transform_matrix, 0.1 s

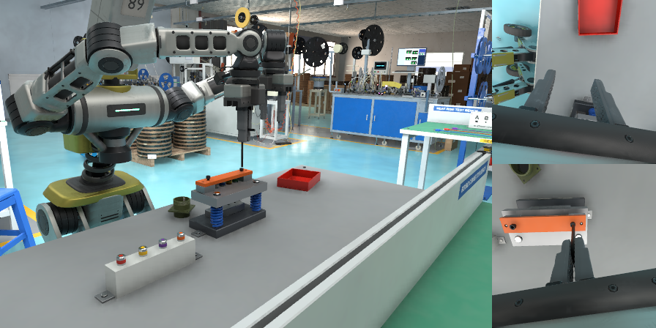R 460 91 998, 0 0 -100, -20 98 0, 5. L 375 310 1022, 0 0 -100, 100 0 0, 50. Base. Camera 1033 -564 1143, -63 74 -24, 75 66 2
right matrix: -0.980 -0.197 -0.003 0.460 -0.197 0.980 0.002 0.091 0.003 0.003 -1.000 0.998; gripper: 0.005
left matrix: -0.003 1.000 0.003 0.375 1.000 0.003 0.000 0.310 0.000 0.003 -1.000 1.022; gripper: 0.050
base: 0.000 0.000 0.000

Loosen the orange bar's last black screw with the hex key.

right matrix: -0.945 0.328 -0.002 0.460 0.328 0.945 0.003 0.088 0.003 0.003 -1.000 0.998; gripper: 0.000
